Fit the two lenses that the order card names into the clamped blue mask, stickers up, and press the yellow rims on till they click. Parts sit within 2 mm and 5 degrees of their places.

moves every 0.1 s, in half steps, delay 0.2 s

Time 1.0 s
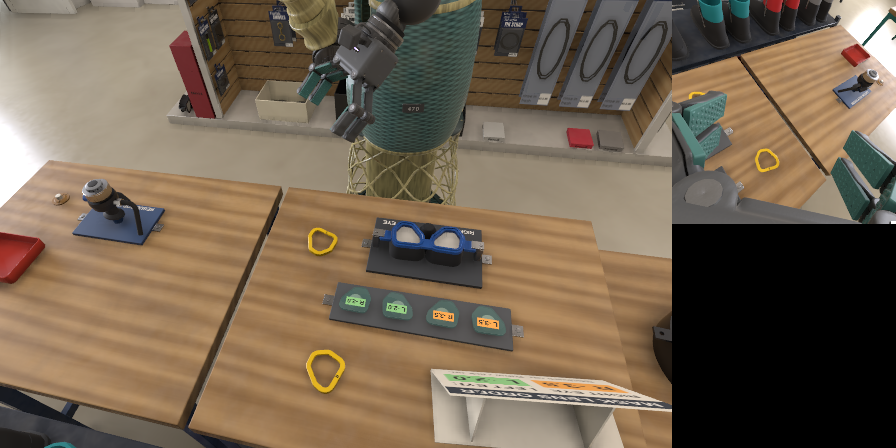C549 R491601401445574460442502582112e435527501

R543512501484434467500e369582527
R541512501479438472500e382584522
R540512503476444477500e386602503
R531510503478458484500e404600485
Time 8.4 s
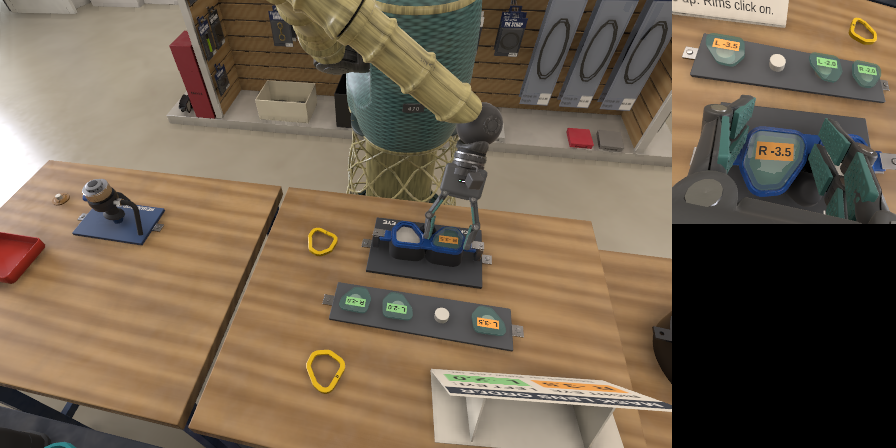C549 R549668386475576440408500539069e470552443

hold
R491486488500496500500e479502505
R477474472500492500500e456500512
R458476452502486500500e435506513
R446488434502482500500e423516511
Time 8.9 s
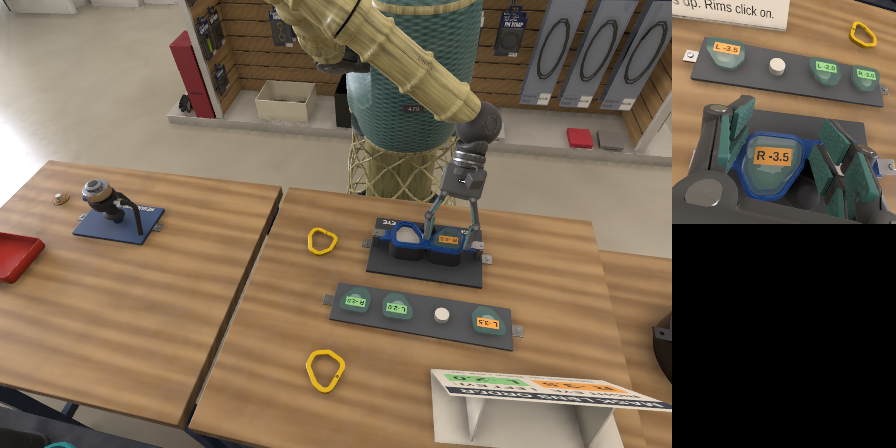C549 R547665383476576440407500536069e465552445

R440498425502480498500e420526508
R440504425502478498500e422530507
R439510428500478500500e427534504
R441514427500480500500e435536502
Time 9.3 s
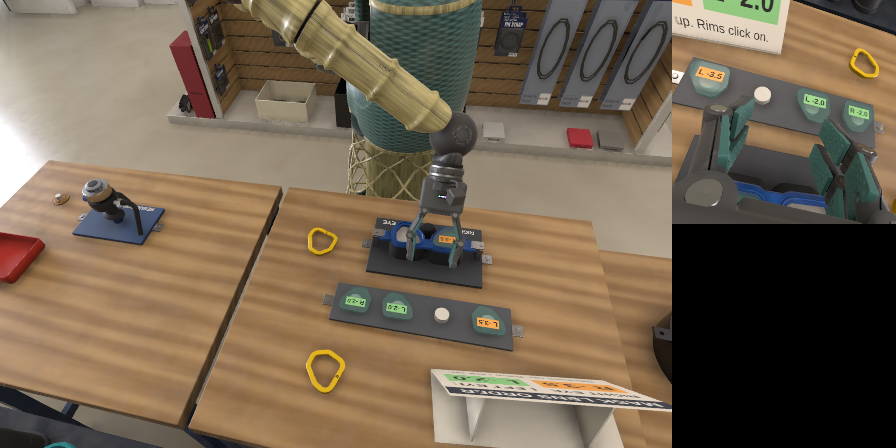C549 R534664368486577438402500522069e449557446

R446518434500480500500e443536503
R455522445498482498500
R467524460498488498500
R483522477498494500500
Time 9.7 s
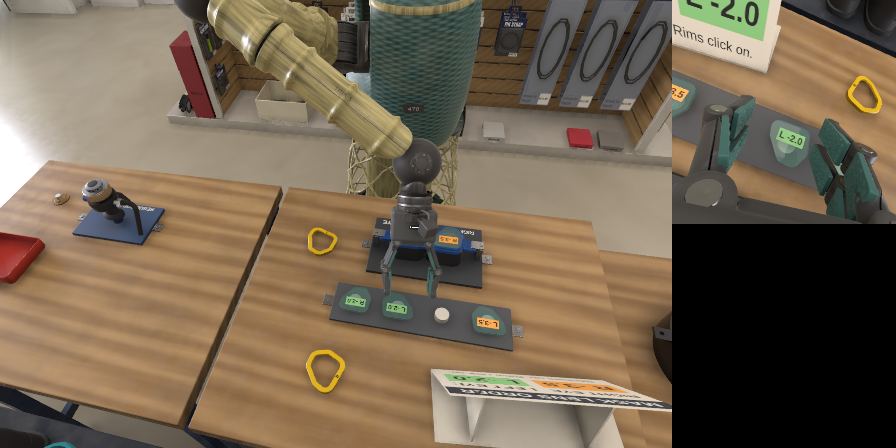C549 R522668353495577437400500507069e437565447

R494512491
R500504498500500500500
hold
hold
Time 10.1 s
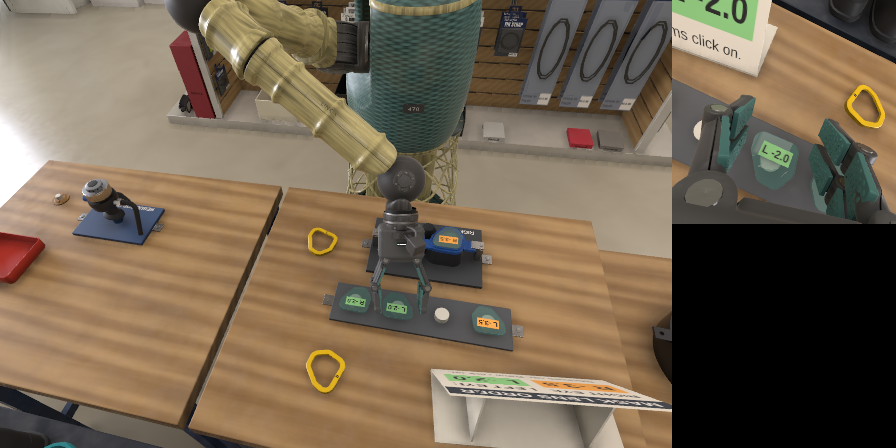C549 R519671350497577436400500505069e435567446

R500512500
R500524502e497516488
R500526502
R500522500
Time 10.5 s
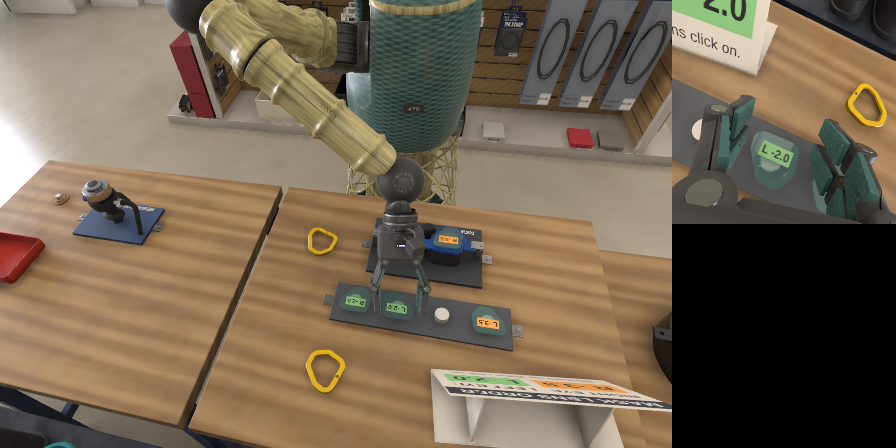C549 R519673350497577436400500505069e435568445

R502514500
R502506500
hold
hold
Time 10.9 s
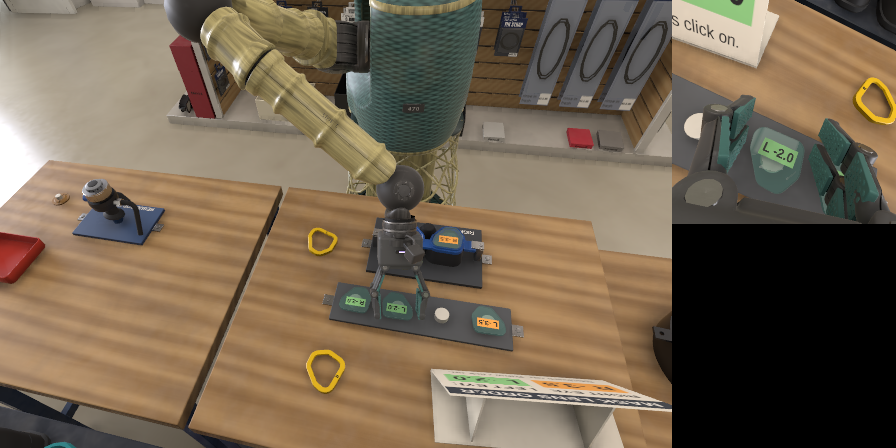C549 R519677350497577436400500505069e435570443

R500500502500500500485
hold
hold
hold
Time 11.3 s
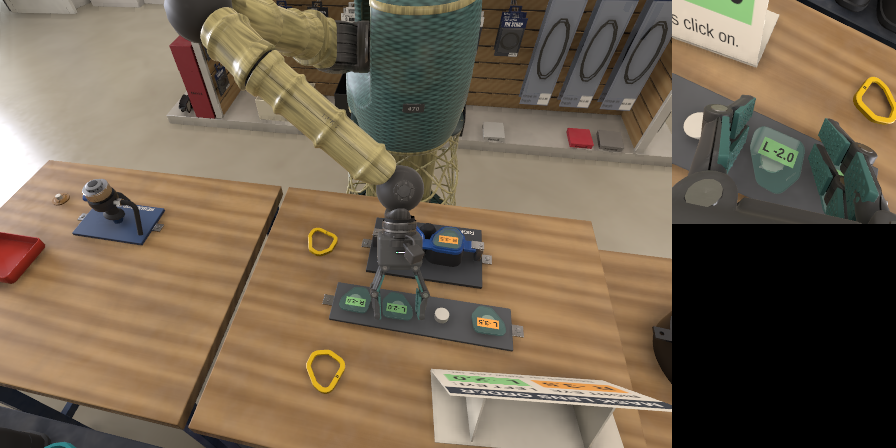C549 R519677350497577436400500505058e435570443

hold
R502498500500500500495
hold
hold
R500500500
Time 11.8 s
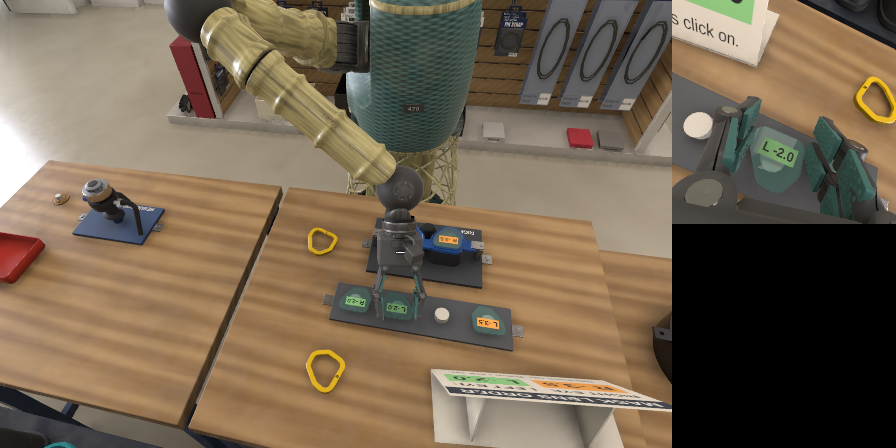C549 R519677350497577436400500505058e435570443

R500496502
R501478506
R503456514e493476522
R511440539e489466533
R516438562e491458541
R520448580e493458541
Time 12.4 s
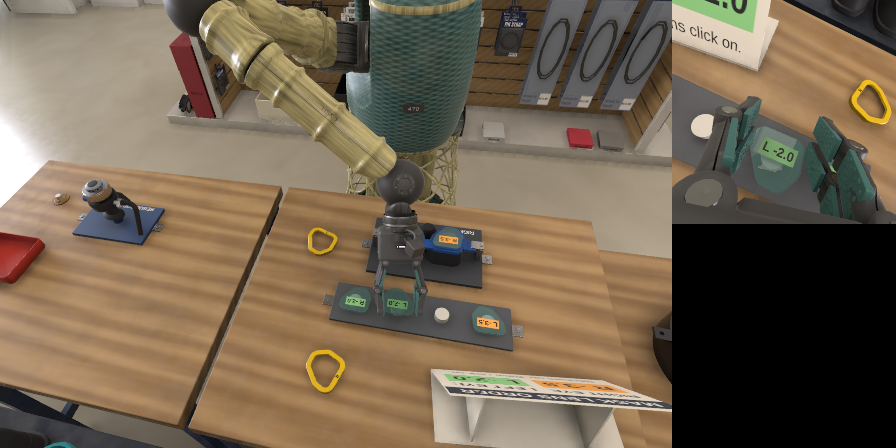C549 R520671352497577436400500505058e434565448

R522464589e496462536
R523482595e499468531
R523494595e503474524
R524504589e507480515
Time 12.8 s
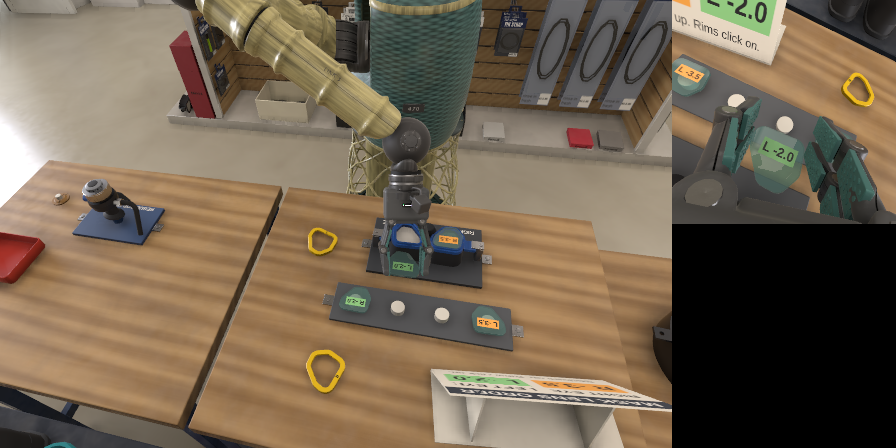C549 R524661370497577436400500505058e432557456

R521512575e512486506
R514524552e511496495
R507526531e508504490
R503516512e505506493
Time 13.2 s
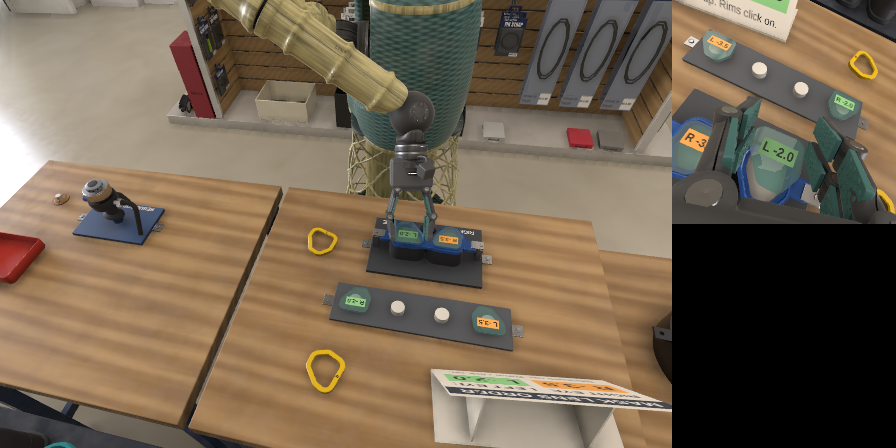C549 R529662388497577436400500505058e434554457

R501506504e502502498
hold
hold
R500504500
